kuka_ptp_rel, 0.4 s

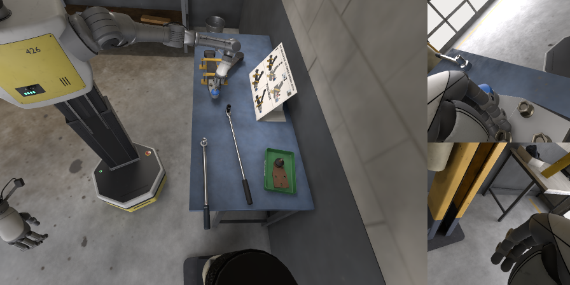R joints 43 69 -87 134 8 -62 90, 486 -225 193, 0 0 -100, 99 17 0, 43, tips 14 21 134, 25 81 135, 7 80 136, -11 81 131. L joints -35 51 46 54 95 -97 -119, 7 771 97, 1 0 -100, -64 77 0, 9, tips 16 -38 134, 26 -63 135, 7 -64 135, -11 -47 60. Torso joints 922. Base. Camera 826 249 1025, -42 28 -87, 45 89 7

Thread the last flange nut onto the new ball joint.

R: GRIP(43.2)
L: PTP_REL {A1 0.11, A2 0.02, A3 0.00, A4 -0.16, A5 -0.09, A6 -0.04, A7 -0.07}
L: GRIP(0.0)
L: SET_thumb({thumb_x -0.5, thumb_y 10.1, thumb_z 3.2})
L: SET_index({index_x 1.6, index_y -5.0, index_z 1.8})
L: SET_middle({middle_x 0.1, middle_y -5.8, middle_z 2.7})
SET_base({forward 0.0, left 0.0, turn_left -0.01})
